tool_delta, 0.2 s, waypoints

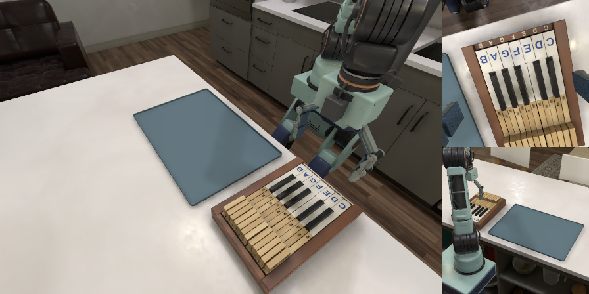R 224 379 337, 1 100 0, 56 0 -83, 138. Base. Camera 562, 0 72 69, 100 1 0

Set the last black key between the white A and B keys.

done
